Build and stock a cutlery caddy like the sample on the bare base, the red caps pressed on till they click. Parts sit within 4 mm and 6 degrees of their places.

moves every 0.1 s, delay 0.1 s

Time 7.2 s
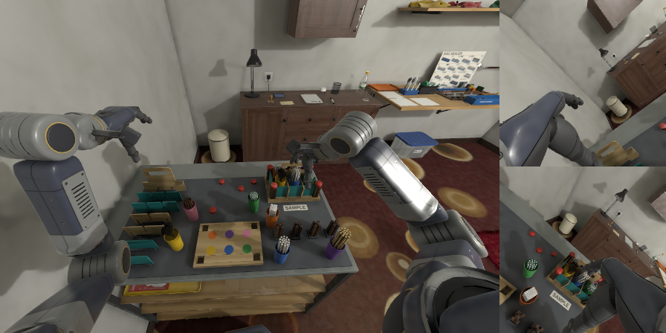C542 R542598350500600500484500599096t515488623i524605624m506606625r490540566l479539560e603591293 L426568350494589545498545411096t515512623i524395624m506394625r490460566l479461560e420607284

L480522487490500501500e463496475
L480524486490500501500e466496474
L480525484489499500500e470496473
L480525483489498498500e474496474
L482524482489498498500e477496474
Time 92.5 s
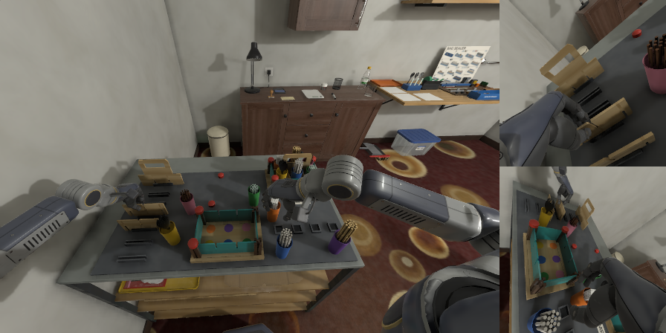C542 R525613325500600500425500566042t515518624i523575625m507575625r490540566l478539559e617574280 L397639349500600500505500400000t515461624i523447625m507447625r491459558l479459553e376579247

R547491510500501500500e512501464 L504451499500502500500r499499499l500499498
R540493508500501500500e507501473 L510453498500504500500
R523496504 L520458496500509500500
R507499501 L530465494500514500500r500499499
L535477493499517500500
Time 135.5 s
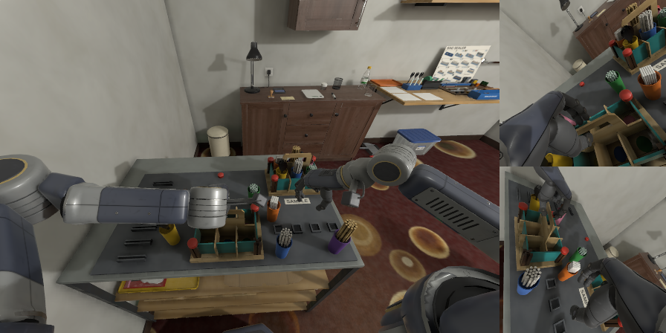C542 R546609330500600500426500567042t515518624i524575625m506576625r490540566l479540559e623574263 L481617327498600506512506401022t515472624i524435625m506435625r490460563l479461556e408555294

L490477498r500500502l500500502
L477475498e477485482
L467475498r500500501e470485474
L463477497e465488468
L466482497
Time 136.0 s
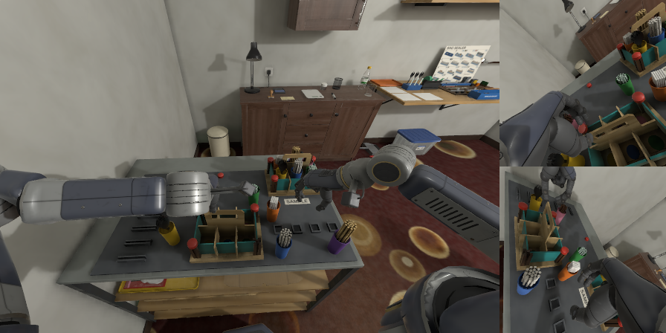C542 R546609330500600500426500567042t515518624i524575625m506576625r490540566l479540559e623574263 L473606327498600506512506401022t515472624i524435625m506435625r490459566l478461559e399549287

L473486497
L484491498
L494496499
hold
hold
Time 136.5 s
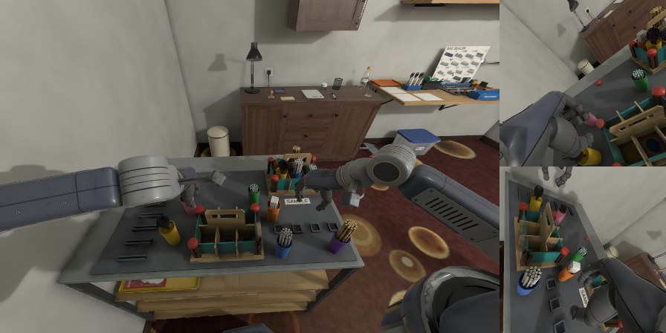C542 R546609330500600500426500567042t515518624i524575625m506576625r490540566l479540559e623574263 L461599326498600506512506401022t515472624i524435625m506435625r490460566l478461559e389547276

hold
hold
Le499513503
hold
hold
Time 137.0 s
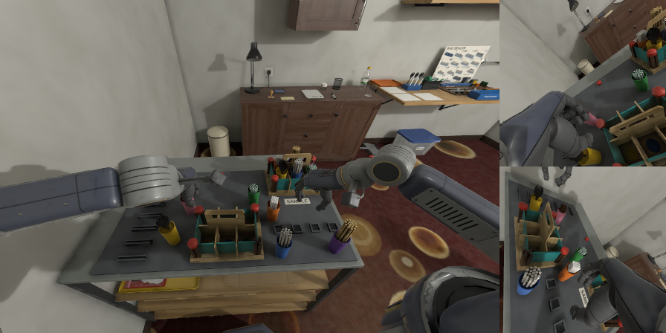C542 R546609330500600500426500567042t515518624i524575625m506576625r490540566l479540559e623574263 L461599326498600506512506401022t515472624i524435625m506435625r490460566l478461559e389549277

hold
hold
B500497497
B499487487
B498473474
B497464466
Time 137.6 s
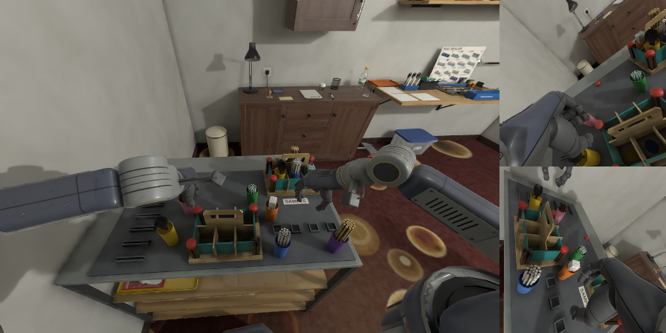C542 R547609330501600500426500567042t515518624i524575625m506576625r490540566l479540559e625574263 L462600326498600506512506401022t515472624i524435625m506435625r490460566l478461559e391551277

B498464466
B498473475
B499488489
hold
hold
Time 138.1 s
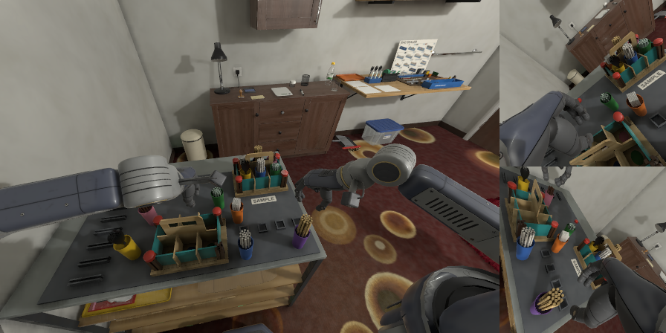C543 R545610329499600500426499567042t515518624i524575625m506576625r490540566l479540559e619574262 L460599326496600505512506401022t515472624i524435625m506435625r490460566l478461559e385550276

R495499499500500499500
hold
hold
hold
hold
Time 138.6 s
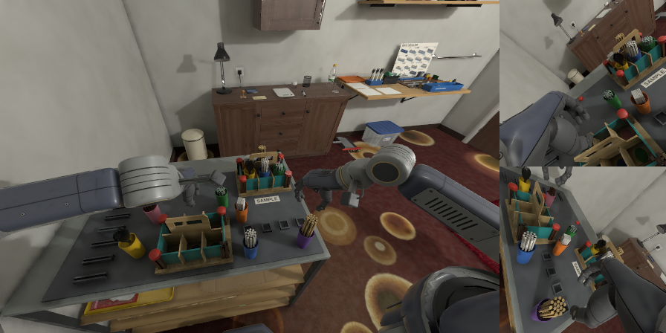C542 R546610330500600500426500567042t515518624i524575625m506576625r490540566l479540559e623574263 L461600326498600506512506401022t515472624i524435625m506435625r490460566l478461559e389551277

hold
hold
L493508512t500505500i500494500m500494500
L488517526t500511500i500489500m500489500
L484523533499499500500e497514499
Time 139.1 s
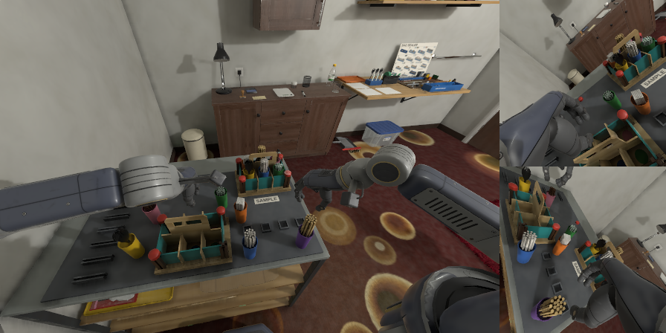C542 R546609330500600500426500567042t515518624i524575625m506576625r490540566l479540559e623574263 L460601328498600506512506401024t515473624i524434625m506434625r490460566l478461559e389552277

L482525536499499499500i500494500e498516500
L481526537e499518501
L480526537500500500500e501517503
L481525537500500500500e504515506
L481525537500499499500e506514507
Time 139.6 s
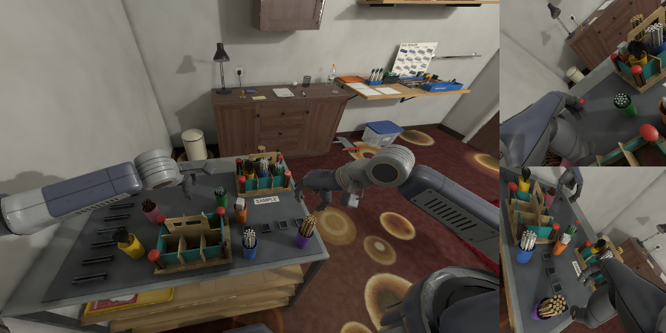C542 R546610330500600500426500567042t515518624i524575625m506576625r490540566l479540559e623574263 L451615348498600503513504401044t515483624i524424625m506424625r490460566l478461559e388561277

L482525538500499499500
R500499499 L481525538
L481526537500500500500
L481525537499499500500e517514516
L482525538e519511516
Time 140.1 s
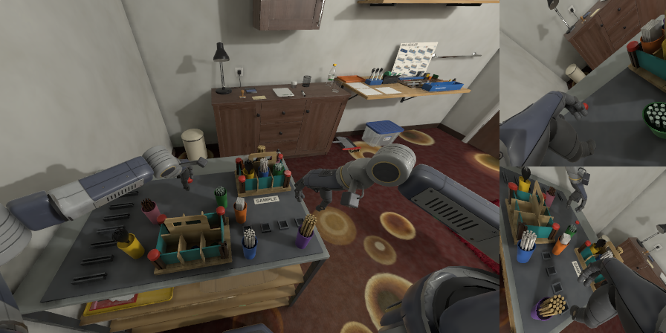C542 R546609330500600500426500567042t515518624i524575625m506576625r490540566l479540559e623574263 L441629369499600502514502401044t515483624i524424625m506424625r490460566l478461559e393569282

L482524538
L482525538500500499500
L483524538500499499500
L484522534
L487518528
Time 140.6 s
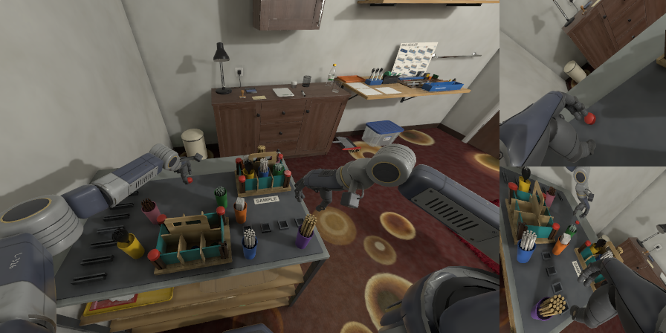C542 R546609330500600500426500567042t515518624i524575625m506576625r490540566l479540559e623574262 L431643390500600499515499401044t515483624i524424625m506424625r490460566l478461559e406577292

L493510516
L498502504
L500499499
L500499498500500499500
hold
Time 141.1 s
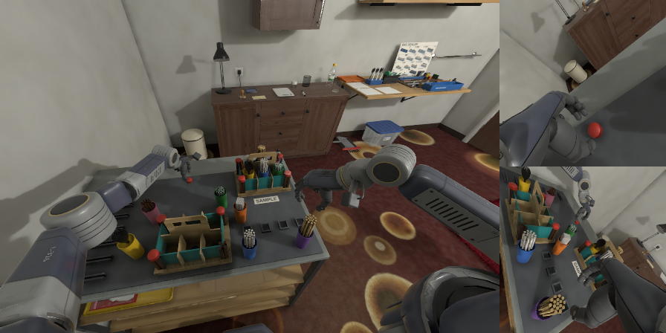C542 R546609329500600500426500567042t515518624i524575625m506576625r490540566l479540559e623574262 L427649398500600500516500401044t515483624i524424625m506424625r490460566l478461559e416581296

L500499499500500500500
L501500499
L502506499
L503513498
L502516498
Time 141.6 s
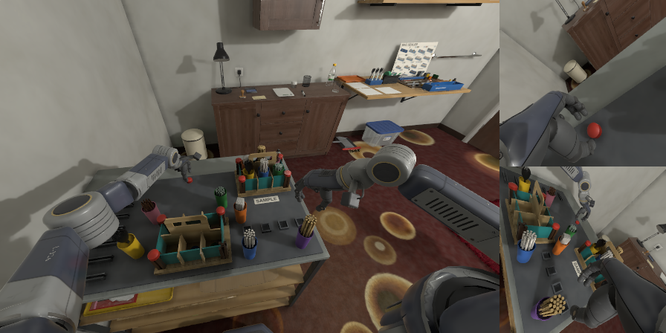C542 R546609329500600500426500567042t515518624i524575625m506576625r490540566l479540559e623574262 L427650399500600500516500401044t515483624i524424625m506424625r490460566l478461559e417582297

L500514499
L500509499
hold
hold
hold
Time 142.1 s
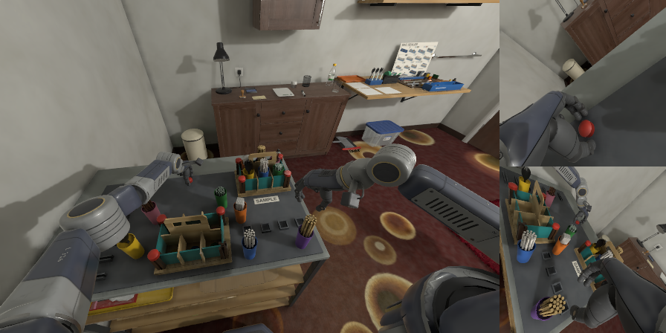C542 R546609329500600500426500567042t515518624i524575625m506576625r490540566l479540559e623574262 L428656399500600500516500401044t515483624i524424625m506424625r490460566l478461559e421585297

hold
hold
L501498497
hold
hold
hold
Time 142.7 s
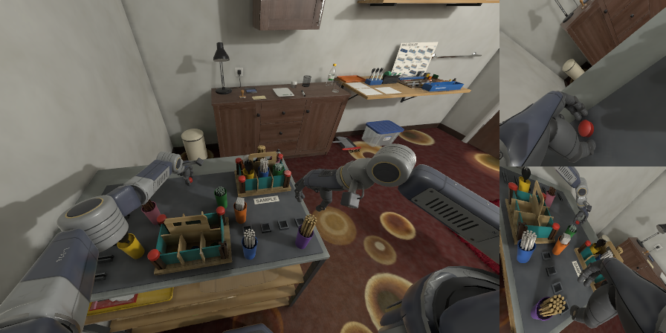C542 R546609329500600500426500567042t515518624i524575625m506576625r490540566l479540559e623574262 L428656398500600500516500401044t515483624i524424625m506424625r490460566l478461559e420585297

R500500497496498503500t500491500i500509500m500508500 L498500498t500495500i500505500m500505500
R501501495492497506500t500490500i500510500m500510500 L498500498500499501500
R502502494490496507500 Lt500495500i500505500
R502502493488495508500 Lt500496500i500505500m500505500
R501502492487494510500 Lt500496500i500505500
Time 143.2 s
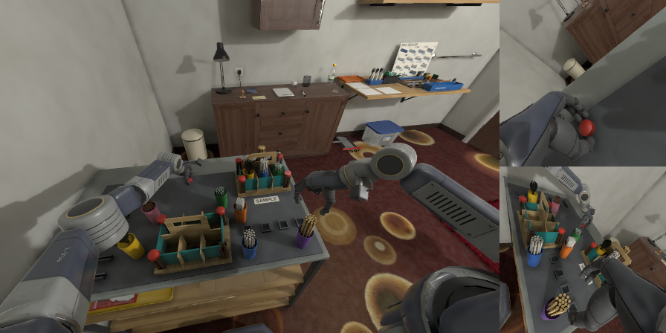C542 R547610327492599488423501563060t515509624i524585625m506585625r490540566l479540559e623577262 L428656398499600500517500401034t515478624i524429625m506429625r490460566l478461559e421585297

R501503492487494510500 Li500505500m500505500
R501503492487494509500 Lt500496500i500506500m500505500
R501503493488494509500 Lt500496500i500506500m500505500
R501502494490495508500e497506506 Lt500501500i500501500m500502500
R501502495492496506500 Lt501493499i499503499m500502499
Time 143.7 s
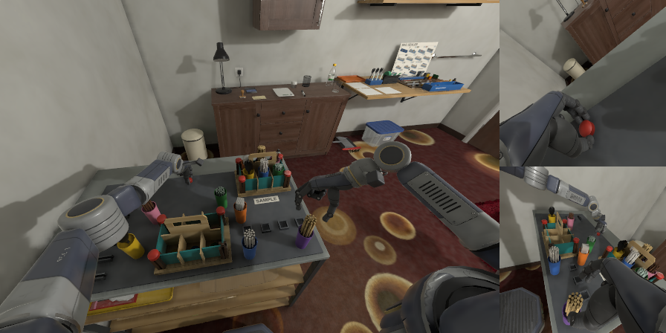C542 R547612323477590463416500554062t515509624i524585625m506585625r490540566l479540559e621583265 L428656398499600500517500401025t515475625i524436626m506435626r490460566l478461559e421585297

R500501496495498503500 Lt501485496i499506497m500505497r500500497l501500498
Lt502479494i498509497m500507497
L499499498t502481494r500500497l501500497
Li498510498m500509497r500500497
R500499499 Lt501482495i499510497l501500498
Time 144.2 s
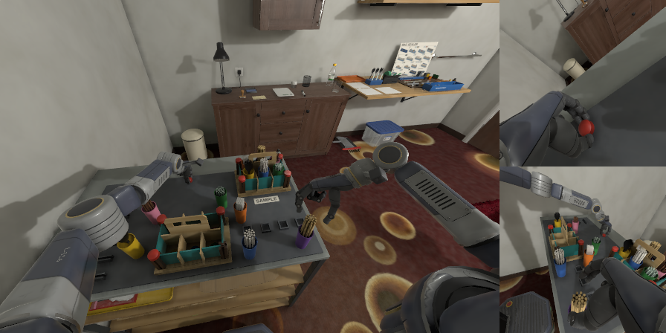C542 R547612321474587457414500551062t515509624i524585625m506586625r490540566l479540559e620584266 L427656398499600500517500401022t515473624i523436625m506435625r490460563l479461557e421585297

Lt501483495r500500497l500500498
hold
L500497498t501482495r500499497l500500498
L500486498
L499472498r500499497l500499498e488484500
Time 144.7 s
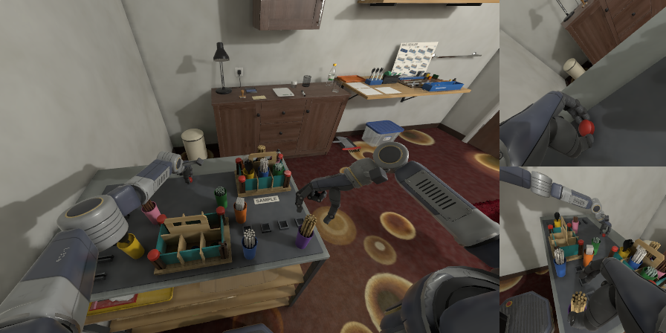C542 R547612322474587457414500552062t515509624i524585625m506586625r490540566l479540559e620584266 L428655398499600499516500401022t515473624i524437625m507436625r490459559l479461554e420585297

L499460498e486478501
L500454498e487477498
L502452497r499499499l500499499e489477499
L504452495e490477498
L511455489500500499500e488476497
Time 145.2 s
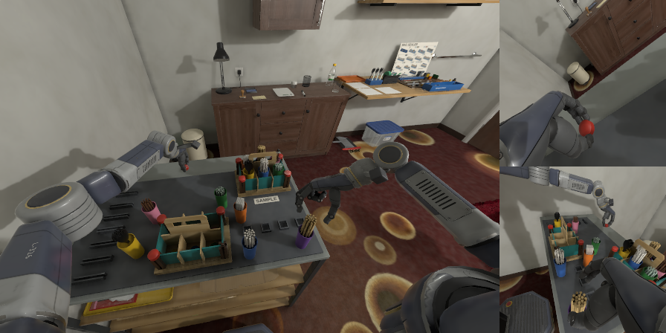C542 R547612322474587457414500552062t515509624i524585625m506586625r490540566l479540559e620584266 L428633398499600500517500401022t515473624i524437625m507436625r490458556l478459552e412573296

L519460483e487478494
L527471475
L534481470
L537491467
L538497466
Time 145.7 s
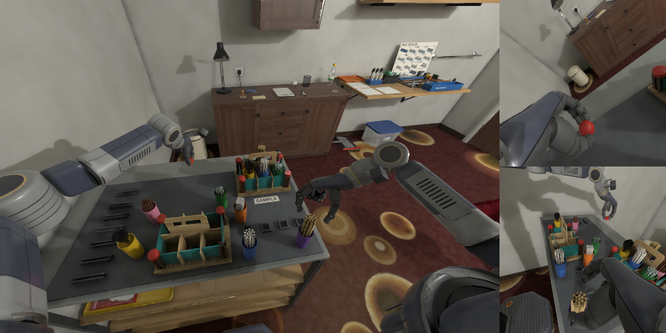C542 R547612322474587457414500552062t515509624i524585625m506586625r490540566l479540559e620584266 L442616386500600500517500401022t515473624i524437625m507436625r490458556l478459551e405562292

L538500464e499492499
L537500462
L534499460
L531499458
L527499456e500495500
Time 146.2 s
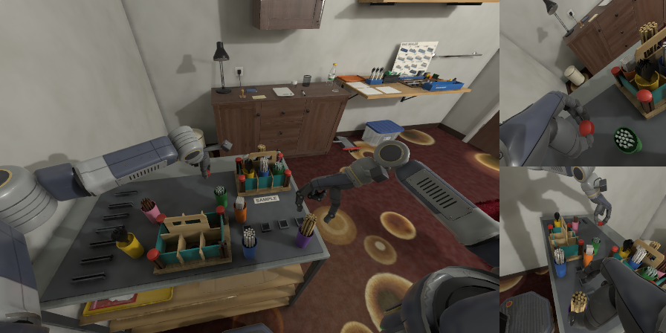C542 R547611322474587457414500552062t515509624i524585625m506586625r490540566l479540559e620584266 L462615366500600500517500401022t515473624i524437625m507436625r490458556l478459551e403558291

L524500454e500495500
L520500452e501495500
L517500451e501496500
L514500450e500498500
L512500449e501501501
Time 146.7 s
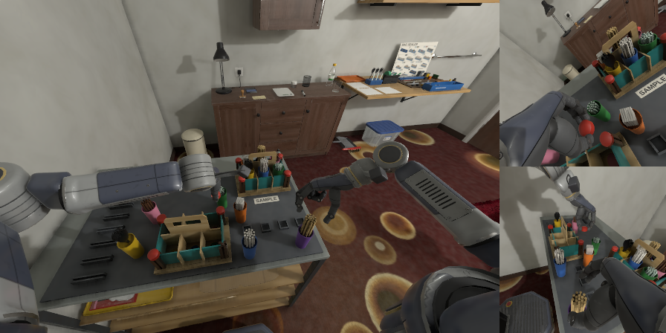C542 R547612322474587457414500552062t515509624i524585625m506586625r490540566l479540559e620584266 L474616340500600500517501401022t515473624i524437625m507436625r490458556l478459551e402557291

L511501448e505499503
L511503449
L509513455
L508523463
L505529477e511515508
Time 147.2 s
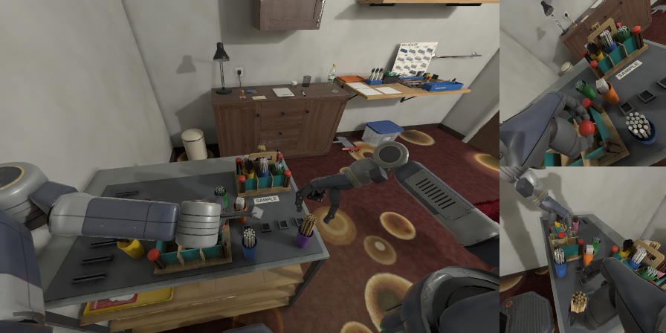C542 R547612322474587457414500552062t515509624i524585625m506586625r490540566l479540559e620584266 L479620315500600500517500401022t515473624i524437625m507436625r490458556l478459551e405558293

Re500500500 L502528489e507513505
L500517495
L499506498t503481495i498508498m499509497r500499499l500499500
L499500499
hold
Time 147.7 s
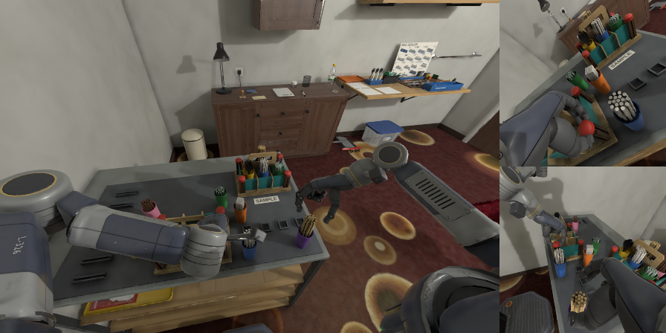C542 R547612322474587457414500552062t515509624i524585625m506586625r490540566l479540559e620584266 L481630310500600500517500401022t516473624i524436625m506436625r490458556l478458551e409564295

hold
Lt500482495i499510497
L499500500
hold
hold
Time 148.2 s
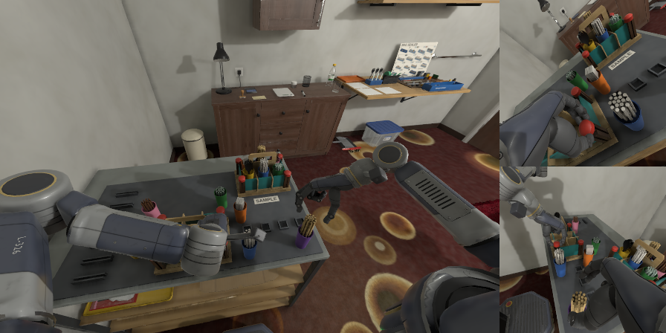C542 R547612322474587457414500552062t515509624i524585625m506586625r490540566l479540559e620584266 L481630310500600500517500401022t516473624i524436625m506436625r490457556l478458551e409564295

hold
R499511499 L498502498
R500523498 L497505498
R500528498 L497506498
R500529499e496512497 L498506498
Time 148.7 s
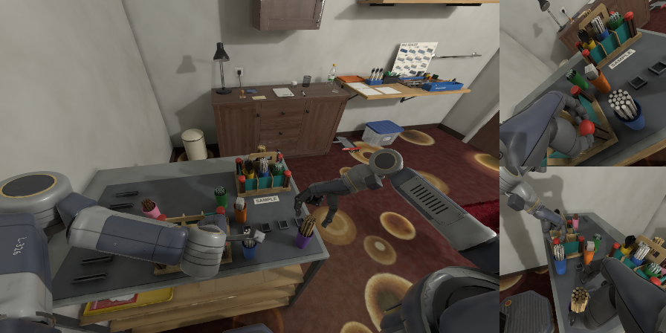C542 R547619322474587457414500552062t515509624i524585625m506586625r490540566l479540559e619587265 L480631310500600500517500401022t516473624i524436625m506436625r490457556l478458551e408565295

R499531499e496511498 L499506499
R499530499e495512498 L500506499
R499528499e494513498
R500525499e495511499 L499501499
R499515499
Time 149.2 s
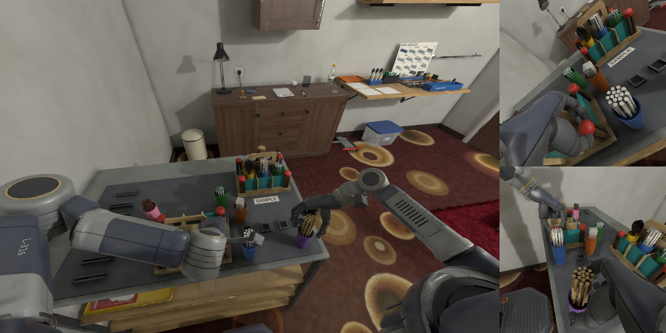C542 R547635322474586457414500551062t515509624i524585625m506586625r490540566l479540559e617594263 L480634310500600500516500401022t516473624i524436625m506436625r490457556l478458551e408567295

R499504499
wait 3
Lt500486496i499507498m500507497
Lt500495499i500502499m500502499
Lt500501500i500499500m500499500
Lt500502500i500498500m500498500
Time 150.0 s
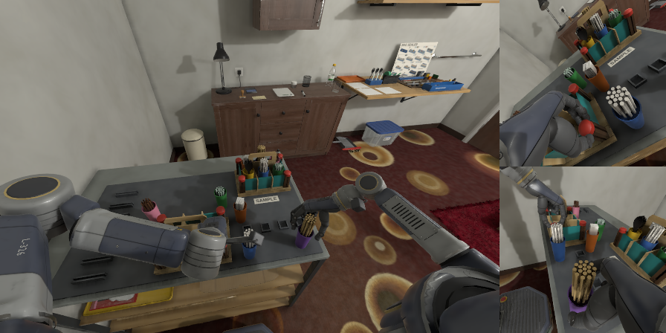C542 R547637322474587457414500552062t515509624i524585625m506586625r490540566l479540559e616596263 L480634310500600500516500401023t516473624i525436625m506435625r490457556l478458551e408566295

Lt500503500i500497500m500497500
Lt500504500i500496500m500496500
Lt500507500i500490500m500491500r500502504l501502503
Lt500505500i499492500r500501504l500501503
Lr500502507l500501504
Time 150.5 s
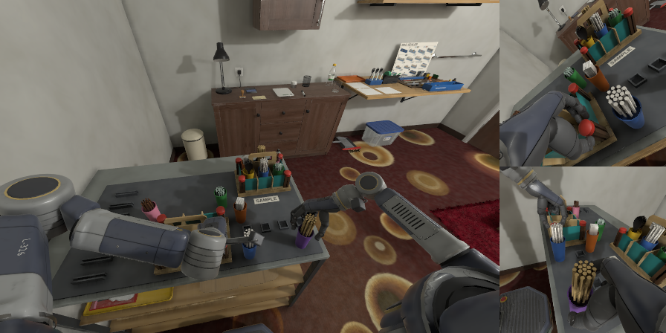C542 R547637322474587457414500552062t515509624i524585625m506586625r490540566l479540559e616596262 L480634310500600500517500401034t516479624i525430625m506430625r490458556l478458552e408566295

hold
L499498499r500500504l501502504
L499488499r500500502
L500477499r500500502l501501503e498485500
L500471498r500500502
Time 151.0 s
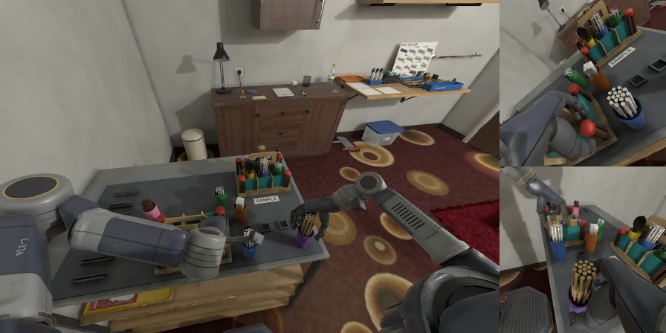C542 R547637322474587457414500552062t515509624i524585625m506586625r490540566l479540559e616596262 L480632310500600500517500401042t515482624i524425625m506424625r490459564l478461558e408566295

L500469498r500500502
L499469499l500500501
L499469499e497482497
L499471499
L500474499
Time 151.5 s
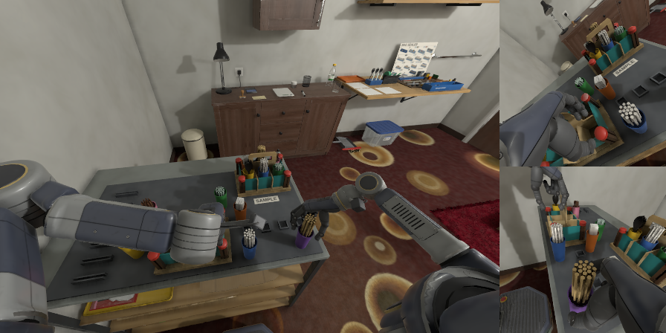C542 R547637322474587457414500552062t515509624i524585625m506586625r490540566l479540559e616596262 L480615310500600500517500401042t515482624i524425625m506424625r490460566l478461559e407556294

L499485499
L499495499
hold
hold
Lt504498501i500496500
Lt529483498i501478499m500487503r500501504l501500501
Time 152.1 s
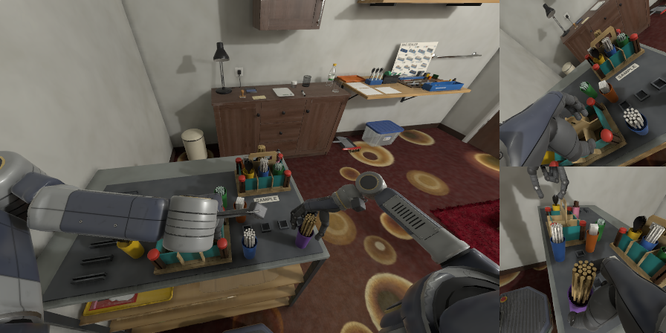C542 R547637322474587457414500552062t515509624i524585625m506586625r490540566l479540559e616596262 L480608310500600500517500401042t515482624i524425625m506424625r490460566l478461560e406553293

Lt548462486i502456491m500461501r499491534l500499516
Lt548443468i502447480m499440490r494449554l492478540
Lt521436456i502456475m498440476r493405532l482437537
Lt493447460m498461477r494405497l481422512
Lt489471477i501489490l485441489
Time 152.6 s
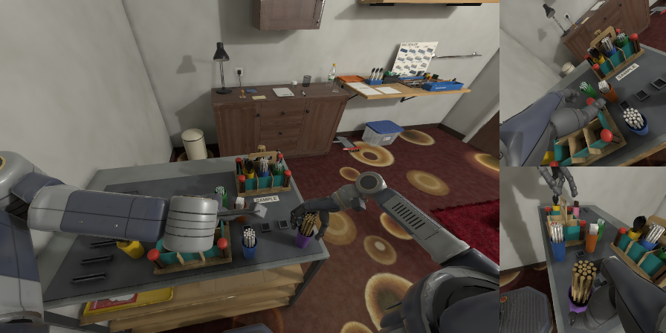C542 R547637322474587457414500552062t515509624i524585625m506586625r490540566l479540559e616596262 L480608310500600500517500401045t572427597i526369609m505366618r486414621l472440600e407553293

Lt494491493i499500500m500496497l495476486
Lt500507505i493522518m499522515r500504503l498496496
Lt493522514i489555529m499571519r502549521l503520511
Lt480535513i493580522m501600486r506591502l513561508
Lt468543502i498572507m503581457r507590463l518573482
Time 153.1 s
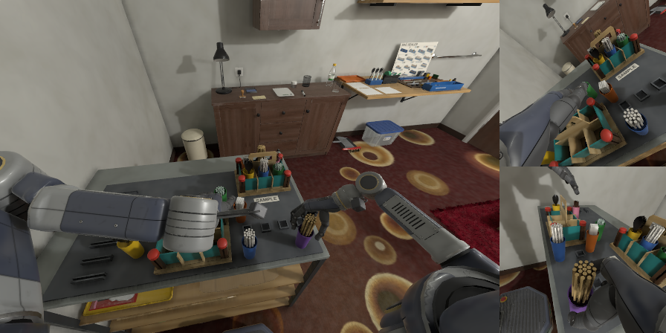C542 R547637322474587457414500552062t515509624i524585625m506586625r490540566l479540559e616596262 L480608310500600500517500401014t560407583i520380617m503376622r483370610l458386593e406553293

Lt470536494i500542497m503538456r505554451l514555459
Lt480523494l510521462
Lt490511496i500506498m500502493
Lt496503496m500500495r500500494
L498504505502500500500t498502497m500500496l500500498
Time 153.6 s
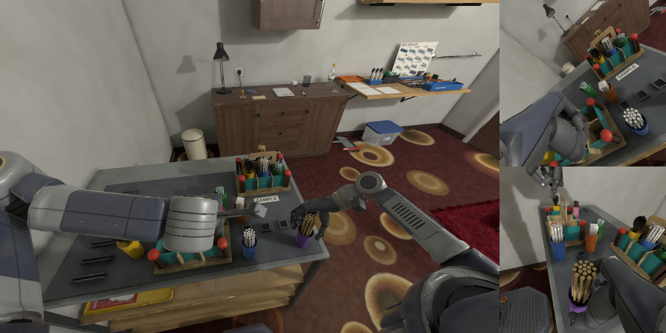C542 R547637322474587457414500552062t515509624i524585625m506586625r490540566l479540559e616596262 L480608310500600500517500401000t523454583i517451625m506456578r490461571l478462562e407553293

L496511515505500501500i500500501r500499496
L494517525507500501500
L493522533509500501500e495508498
L492526537510501502500e497510499
L492526538511501502500e498512500
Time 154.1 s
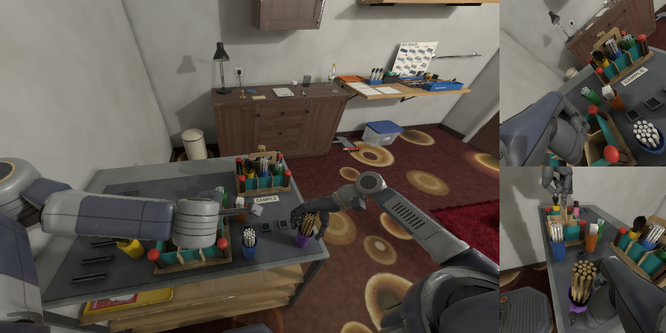C542 R547637322474587457414500552062t515509624i524585625m506586625r490540566l479540559e616596263 L478615321498600509516509402000t522456580i517453624m506456575r490460566l478462560e405556293

L493523534510500501500e499512501
L494519528509500501500e502511502
L496515518506500501500e501508502
L498512507503500500500
L499509501
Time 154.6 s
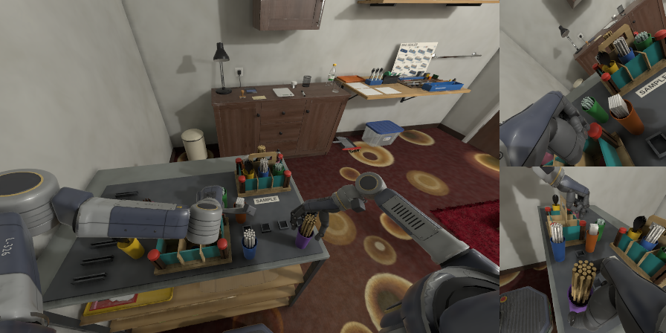C542 R547638322474587457414500552062t515509624i524585625m506586625r490540566l479540559e616596262 L475628338496597524515525404000t521456580i517453624m506456575r490460566l478462560e406562293

L499509499
L499509499
L499513498
L499514498i500498501
hold
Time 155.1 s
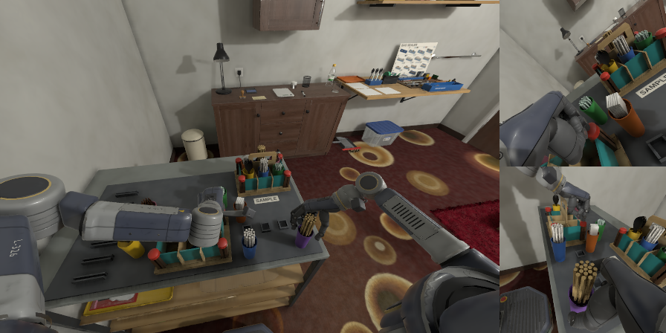C542 R547637322474587457414500552062t515509624i524585625m506586625r490540566l479540559e616596263 L475630340496596527515528405000t521456580i517453624m506456575r490460566l478462560e406565294

hold
hold
L498514498
Li499500500
L499508498
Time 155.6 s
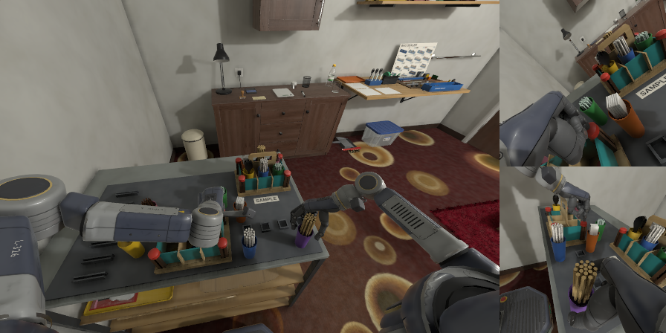C542 R547637322474587457414500552062t515509624i524585625m506586625r490540566l479540559e616596264 L475630340496596528515528405000t521456580i517451625m506456575r490460566l478462560e406565294

L499501499e501495501
L499491500e501489501
Re500500499 L498479500i500501500e497485498
L490468497e488481491
L477465494e476476481
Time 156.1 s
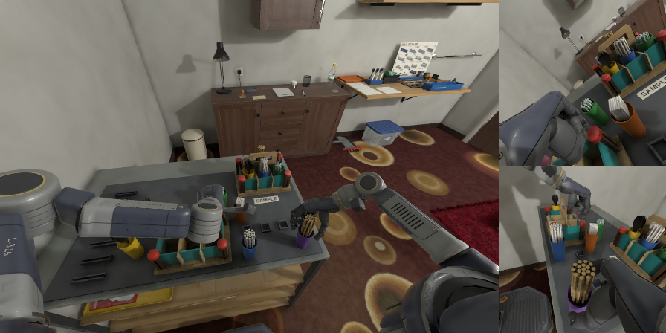C542 R547638322474587457414500552062t515509624i524585625m506586625r490540566l479540559e616596262 L475626339496597525515526405000t521456580i517452625m506456575r490460566l478462560e405561293

L463476492e468480471
L454490491499500500500e462486462
L450498491e462490456
L449499491499500500500e466491452
L449499490e471490449
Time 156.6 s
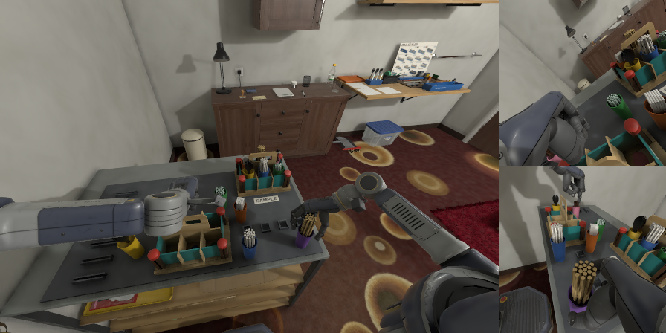C542 R547637322474587457414500552062t515509624i524585625m506586625r490540566l479540559e616596262 L455616336496597525515525404000t521456580i517452624m506456575r490460566l478462560e388552276

L450500490499500500500e475491447
L454507491e481497453
L459517491e487505462
L472524494
L486526496
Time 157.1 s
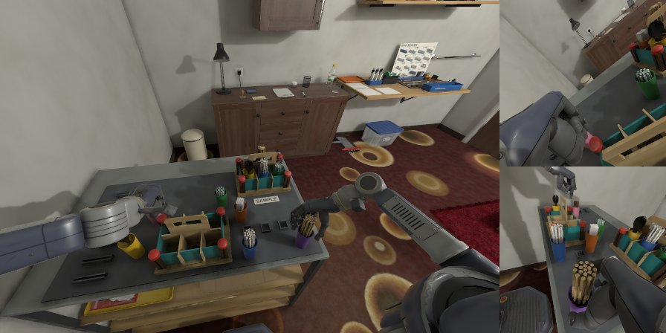C542 R547638322474587457414500552062t515509624i524585625m506586625r490540566l479540559e616596263 L429620332496597523515524404000t521456580i517452624m506456575r490460566l478462560e375550250

L496522498
L499514499
L500510499
L501509498
L500510498e501505504
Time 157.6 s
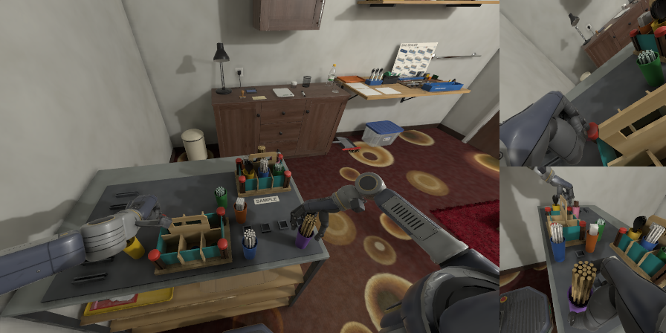C542 R547638322474587457414500552062t515509624i524585625m506586625r490540566l479540559e616596262 L426630331496597524515524404000t521456580i517452624m506456575r490460566l478462560e374559247

L500514498e501506505
L500514498e501507504
Le500507502
hold
Li500502499
